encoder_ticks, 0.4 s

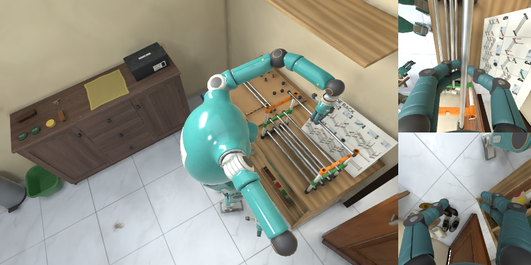R joints 51 85 -118 124 13 -34 26, 124 -392 636, -1 2 -100, 34 94 2, 59, tips 0 -39 145, 12 37 146, -12 37 146. L joints 122 31 -83 71 -68 91 84, 499 -27 1078, 0 0 -100, 95 32 0, 8, tips 0 12 144, 12 -12 146, -12 -12 146. Torso joints 464. Base. Camera -58 -638 2115, -4 55 -84, 98 -14 -14
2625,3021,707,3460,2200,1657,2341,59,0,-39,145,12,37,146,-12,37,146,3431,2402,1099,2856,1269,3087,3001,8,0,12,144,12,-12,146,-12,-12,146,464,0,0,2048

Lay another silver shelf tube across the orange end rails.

2625,3021,707,3460,2200,1657,2341,60,0,-39,145,12,38,146,-12,38,146,3426,2380,1091,2831,1267,3097,2990,0,0,-10,132,12,6,137,-12,7,137,464,0,0,2048
